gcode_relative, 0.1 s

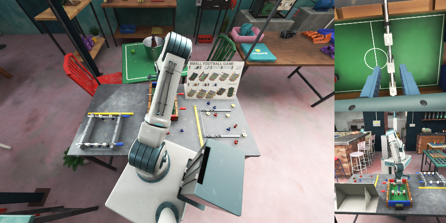R 245 -515 101, 0 0 -100, 41 -91 0, 31. Base. Head -67 56. Camera -49 84 812, 22 -51 -83, -92 -39 0

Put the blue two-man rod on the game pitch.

G91 G1 X10.8 Y13.2 Z9.2 A0.0 B0.0 C-0.3 S31.4
